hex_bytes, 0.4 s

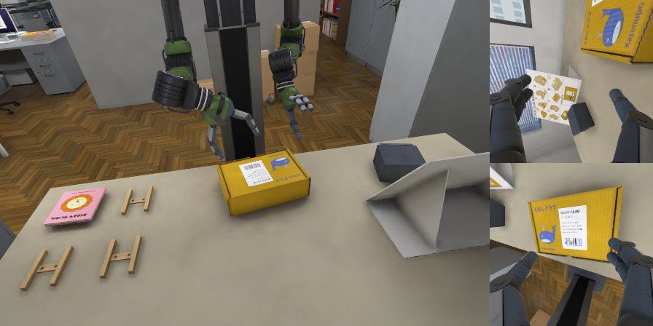R -55 411 642, 39 92 -1, -88 37 -29, 107, tips 0 -62 146, 12 62 147, -12 62 146. L 152 428 755, 25 37 -89, -10 93 36, 118, tips 0 68 146, 12 -67 146, -12 -67 147. Base. Camera 595, -5 61 79, 100 8 0

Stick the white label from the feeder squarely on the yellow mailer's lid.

89FAB15DB6D39577812968008008008007F18048007F3802804800802800800800102800800800800800800800800800800800800
